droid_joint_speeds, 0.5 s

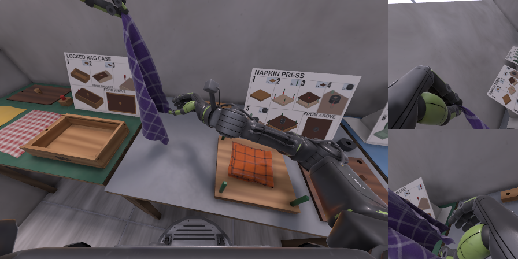R joints 62 31 -65 124 21 -58 129, 470 77 214, 17 92 -35, 98 -19 0, 40, tips 15 19 124, 21 74 125, 4 74 125, -13 75 122, -28 77 110. L joints 102 58 -59 92 132 -54 -24, 473 161 472, 31 -64 -70, -29 64 -71, 0, tips 13 -39 125, 21 -49 125, 4 -45 125, -12 -47 122, -27 -49 110. Torso joints 332. Base. Head 0 48. Camera 98 5 503, 67 0 -74, 0 -100 0

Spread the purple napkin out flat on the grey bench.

[-0.01, -0.12, -0.05, -0.08, -0.09, -0.02, 0.03, 0.58, 0.000, 0.000, 0.000, 0.000, 0.000, 0.000, 0.000, 0.000, 0.000, 0.000, 0.000, 0.000, 0.000, 0.000, 0.000, 0.00, 0.00, 0.00, 0.00, 0.00, 0.00, 0.00, 1.00, 0.000, 0.000, 0.000, 0.000, 0.000, 0.000, 0.000, 0.000, 0.000, 0.000, 0.000, 0.000, 0.000, 0.000, 0.000, 0.000, 0.000, 0.000, 0.000, 0.00, 0.00]
